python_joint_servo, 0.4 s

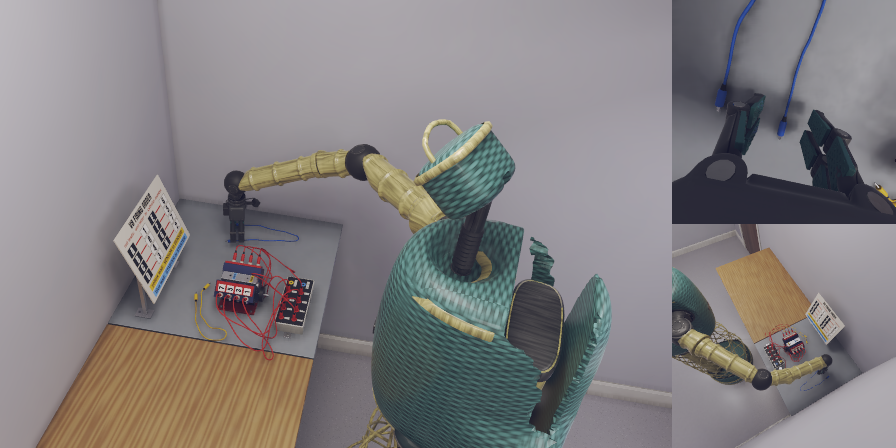R joints 77 49 75 58 96 64 162, 868 -551 45, 1 1 -100, -46 89 0, 59. Torso joints 821. Base. Camera 56 934 1534, 21 -73 -65, -94 -34 8
arm.servo_j([1.351, 0.847, 1.307, 1.017, 1.677, 1.120, 2.833])
arm.gripper.move(0.059)
torso.move(0.821)
base.move(0.000, 0.000, 0.000)

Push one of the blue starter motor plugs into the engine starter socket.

arm.servo_j([1.347, 0.840, 1.307, 1.008, 1.678, 1.119, 2.823])
arm.gripper.move(0.026)
base.move(0.000, 0.000, -0.001)
